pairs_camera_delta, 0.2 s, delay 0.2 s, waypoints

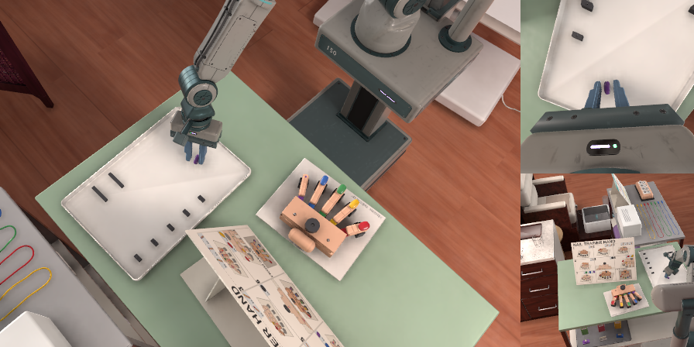R -160 -41 1130, -13 64 76, -96 -26 5, 22. Base. Camera 1904, 7 -40 -91

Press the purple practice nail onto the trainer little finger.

position x=+0 y=-4 z=+1 rotation rx=-15.2 ry=-4.5 rz=+0.2 | base forward=+0 left=+0 turn_left=+0.0
